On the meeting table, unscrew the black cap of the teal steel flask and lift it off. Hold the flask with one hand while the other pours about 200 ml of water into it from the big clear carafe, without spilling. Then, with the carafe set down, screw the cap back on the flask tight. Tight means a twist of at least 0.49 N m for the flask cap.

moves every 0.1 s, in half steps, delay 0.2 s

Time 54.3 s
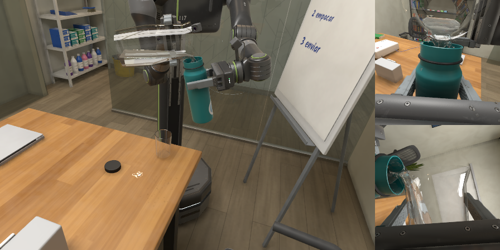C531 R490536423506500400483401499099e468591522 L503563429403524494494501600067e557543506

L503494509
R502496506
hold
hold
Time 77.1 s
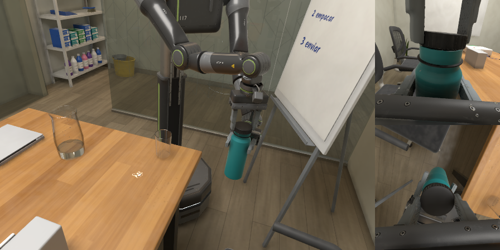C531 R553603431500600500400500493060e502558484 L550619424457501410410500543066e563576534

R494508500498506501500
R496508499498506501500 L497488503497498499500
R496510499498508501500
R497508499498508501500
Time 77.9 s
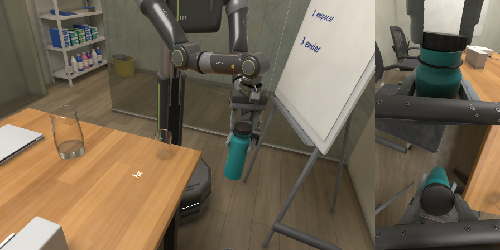C531 R552603431500600501400500501060e502558484 L550619424458501409409499542066e563576534

R497508503497506499500
hold
R497510503
hold
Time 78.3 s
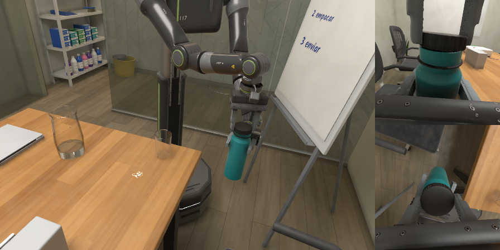C531 R552603431500600500400500504060e502558484 L550619424457501409409499542065e563576534

hold
R498504505500504500500
R496502508500506500500
R494502506500508500500
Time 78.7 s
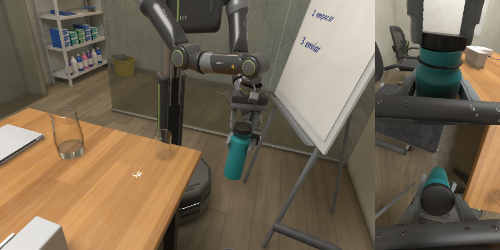C531 R552604431500600500400500505060e502558484 L550619424458501409409499542065e563576534

R493504504500506500500
R496506499501506502500
R497508497501506502500
R499508498498506501500
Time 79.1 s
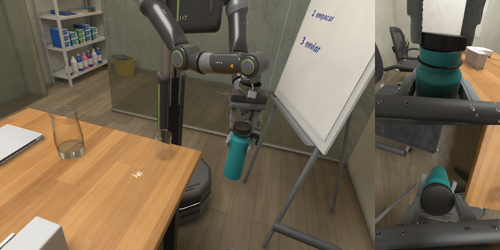C531 R552603431501600500400501509060e502559484 L549619424458501409409499542065e563576534

R502508499498506501500
R503508503498508501500
R502508506498508501500
R501510508497508499500
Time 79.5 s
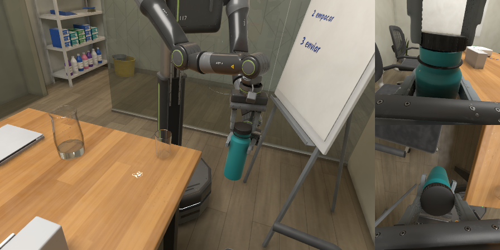C531 R553603431500600501401500513060e502558483 L550619424457501410410499543065e563576534

R499510509497506499500
R498510505497506499500
R496510501499508498500
hold
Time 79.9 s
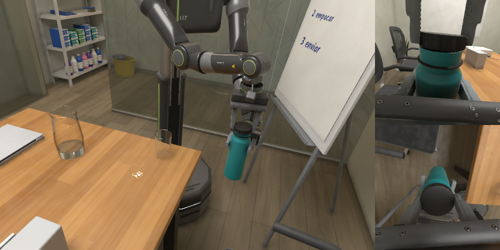C531 R553603431500600500401500516060e502558484 L550619424457501410410499543065e563576534

hold
hold
R497498503
R498488505
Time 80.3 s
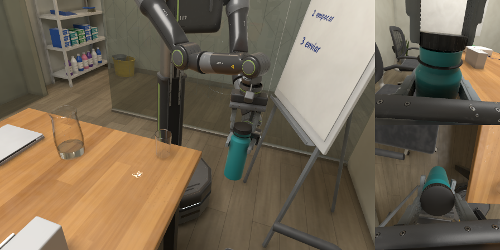C531 R552603431500600501402500519060e502558484 L550619424458501409409500542065e563576534

R499482504
R499478504
R499482503
hold
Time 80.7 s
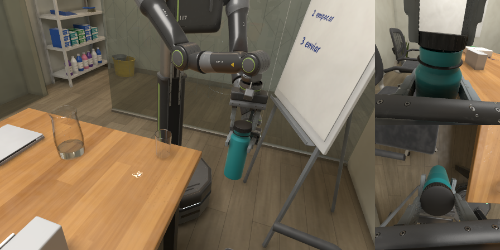C531 R552601431501600500402501520060e502558484 L549618424458500409409501542065e562576534

hold
hold
R498498505 L498496505504500499500
R498500505 L499496504508500497500
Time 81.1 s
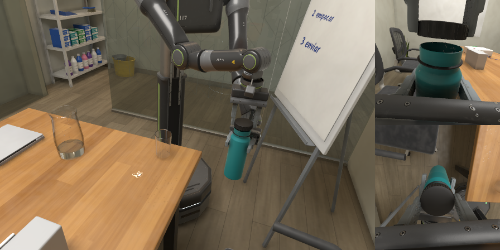C531 R552599431500600500402500520060e502558484 L549618424458500409409500542065e562576534

R498504505 L498494505508500497500
R498508505 L498494507508500497500
L499494504
R499500504
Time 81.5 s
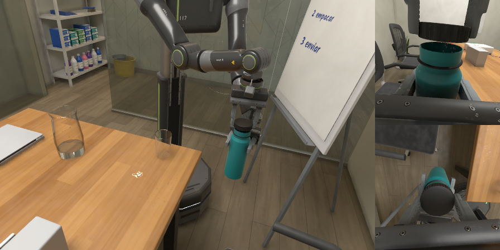C531 R552600431500600500402500520060e502558484 L549618424458505410409500542065e561578537

hold
hold
R499500503
R499504503
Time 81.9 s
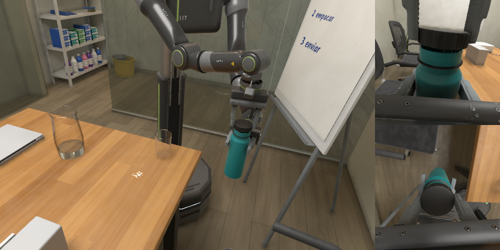C531 R552601431500600500402500520060e502558484 L549619424458507410409499542065e561578537

R499506503
R499508503
R499508504500506500500
R499508504500510500500
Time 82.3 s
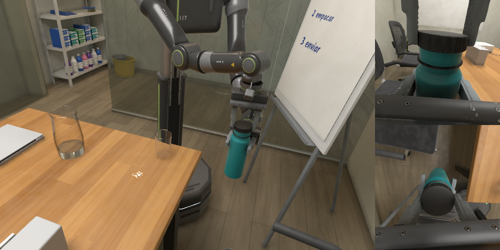C531 R553602431500600500402500520060e502558484 L549618424458507410409499542065e561578537

R498504505498512501500
R497502503498512501500
R499500503500512500500
R499500503500514500500
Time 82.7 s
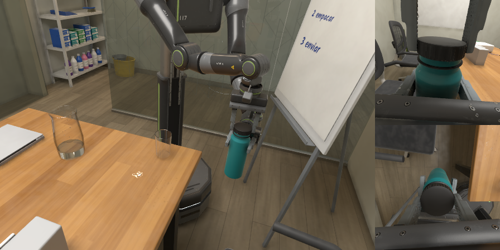C531 R553604431500600500404500527060e502559485 L549619424458507410409500542065e561578537

R499500503499514498500
R499500503499512498500
R499500503
hold
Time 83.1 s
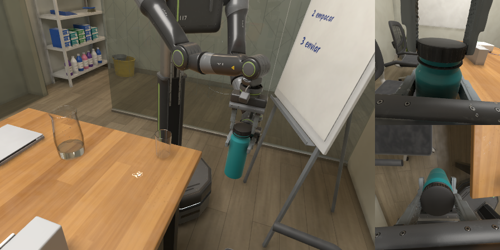C531 R553605431500600500407500535060e502559484 L549619424458507410409500542065e561578537

hold
R499500503500546500500
R499500503500590500500
R497500503497602499500
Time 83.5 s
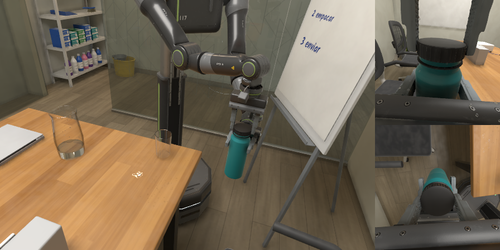C531 R553605431500600500408500538060e502558484 L549619424458507410409500542065e561578537

R497500503499604498500
R498500505500604500500
R498500505500604500500
R498500505500604500500
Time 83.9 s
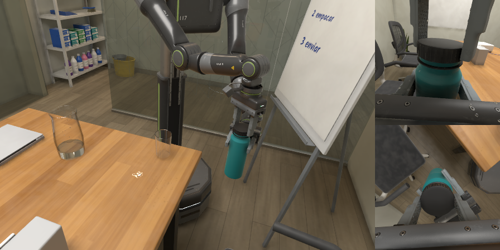C531 R553605431500600500456500590060e502559484 L549619424458507410409500543065e561578537

R498500505502604499500
R498500505502604499500
R498500505502602499500
R498500507502602499500
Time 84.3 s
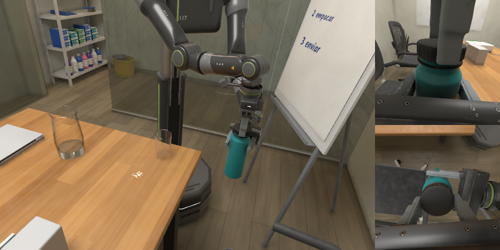C531 R553605431500600500533500594060e502559484 L549619424458507410410500543065e561578537

R498500507502604499500
R498500507502604499500
R498500507501602497500
R498500507501602497500
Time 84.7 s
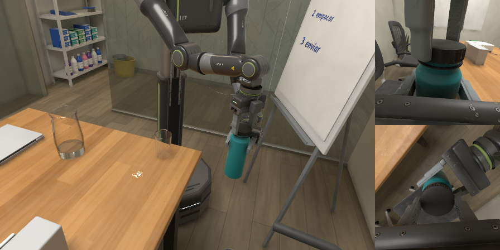C531 R553605431500600499591501542060e502559484 L549619424458507410409500543065e561579538

R500500506502604499500
R500498506502604499500
R500498506501604497500
R500500506501604497500
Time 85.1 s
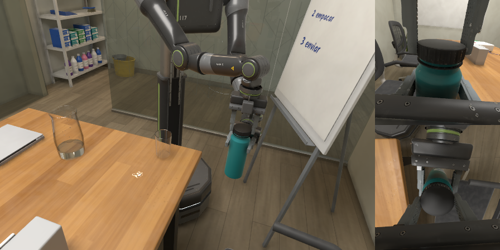C531 R553605431499600499590501456060e502558484 L549619424458507410409500542065e561578538

R500500506501602497500
R500498506499602498500 L497492503
R500498506499600498500
R502498506499584496500
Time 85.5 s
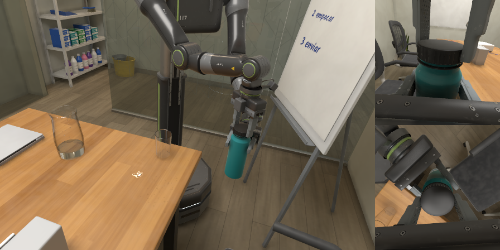C531 R552606431499600500542500409060e502558484 L549619424458507410409500542065e561578537

R501498504501566496500
R501500504501550496500
R501500504499538498500
R501498504499522498500
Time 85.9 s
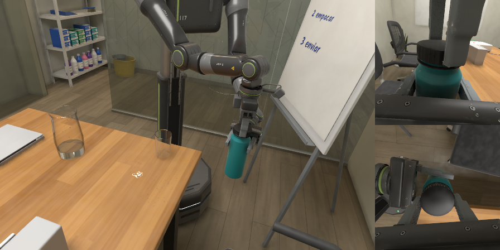C531 R552605431499600500477500403060e502559484 L549619424456507411410500544065e562578537

hold
hold
hold
hold
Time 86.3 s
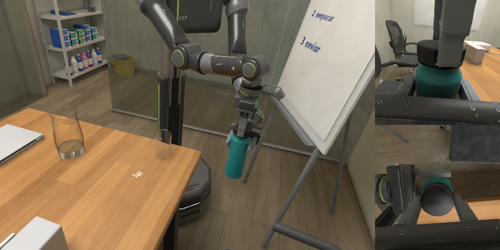C531 R552605431499600500467500406060e502558484 L549619424455507411411499545065e562578537

hold
hold
hold
hold
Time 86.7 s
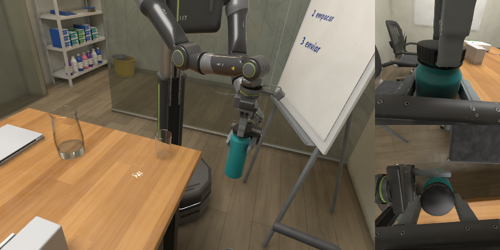C531 R552605431499600500467500406060e502558484 L549619424455507411411499545065e562578537

hold
hold
hold
hold
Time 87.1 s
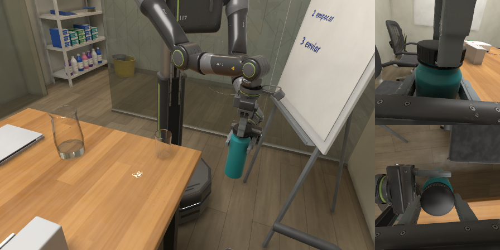C531 R552605431499600500467500406060e502558484 L549619424455507411411499545065e562578537

hold
R501498504499506498516
hold
hold
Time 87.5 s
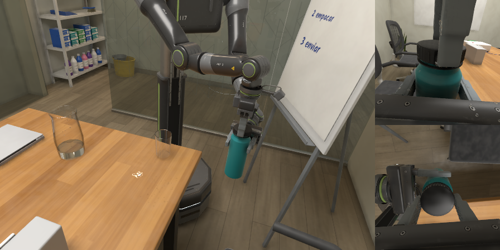C531 R552605431499600500467500406060e502558484 L549619424455507411411499545065e562578537

hold
hold
hold
R496498501499498498500
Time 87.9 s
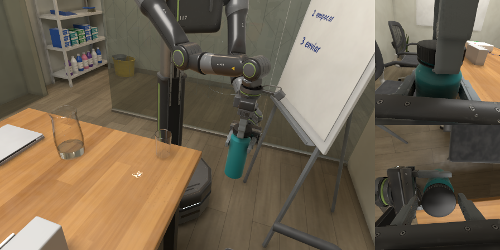C531 R553606431499600500465500406076e502559484 L549618424458507410409499542065e561578537

R499498503500468500500
R499498503500434500500
R499496503500418500500
R497498503499418498500
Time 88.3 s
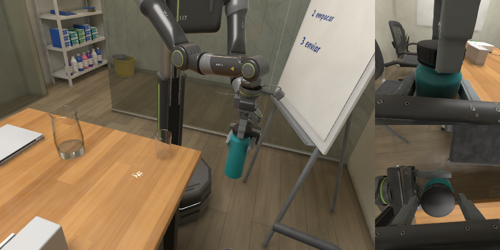C531 R553606431500600500481500402076e502558484 L549618424458507410409499542065e561578537

R498498505501448489500
R499500504505482479500
R499500503508498474500
R499500503508500474500
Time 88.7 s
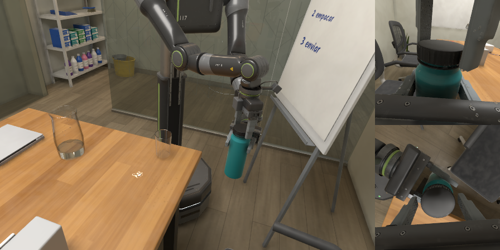C531 R553606431503600501527500404076e501560484 L549619424458507410409499542065e561578537

R501500504506502475500
R501498504506502475500
R499498504505500484500
hold
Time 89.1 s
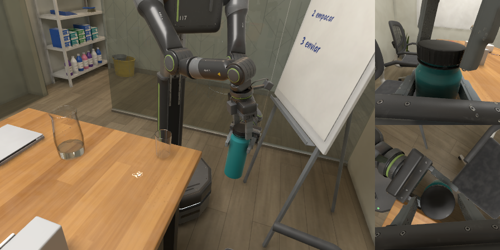C531 R553606431522597507528500404076e494564484 L549619424458507410409499542065e561578537

hold
R501498504500500500460
R501498504500500500460
R499496504500500500460
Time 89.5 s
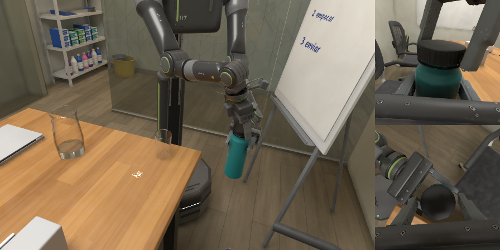C531 R553606431529595509528500404076e491566483 L549619424458507410409499542065e561578537

hold
R497498503500500500460
R499500504500500500460
R499498504500500500490
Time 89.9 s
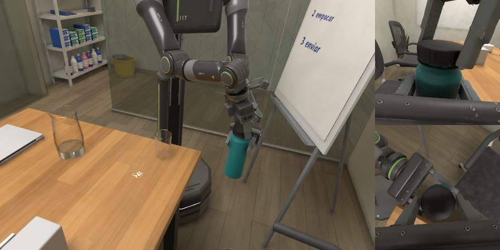C531 R553606431530595509528500404062e492566483 L549618424458507410409500542065e561578537

R499498504500500500490
R499498503500500500490
hold
hold
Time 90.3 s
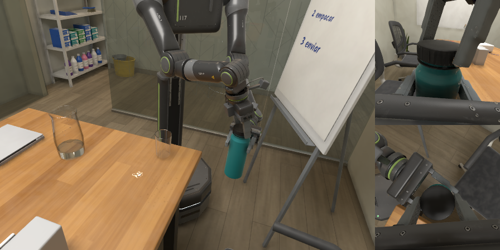C531 R553606431530595509528500404061e492566483 L549619424458507410409500542065e561578537

hold
hold
hold
hold
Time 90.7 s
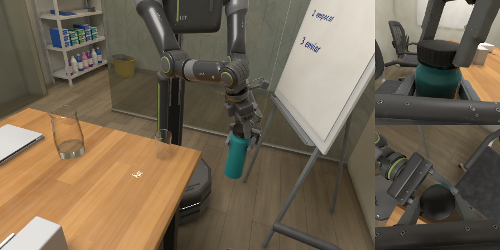C531 R553606431530595509528501404061e492566483 L549619424458507410409500542065e561578537

hold
R499500504
hold
hold
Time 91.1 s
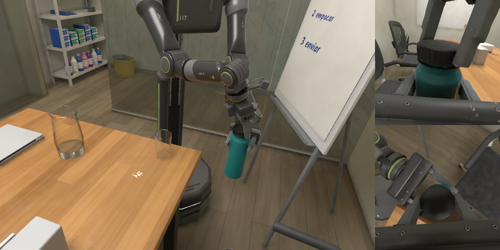C531 R553606431530595509528500404061e492566483 L549619424458507410409500542065e561578537

hold
hold
hold
hold
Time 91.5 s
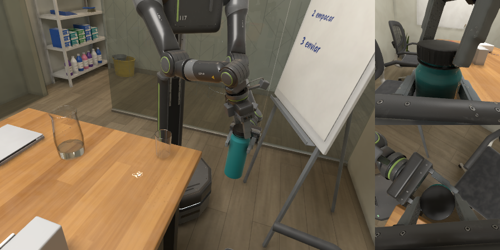C531 R553606431529595509528501404061e492566483 L549619424458507410409499542065e561578537

hold
L499494504500500500533
hold
hold
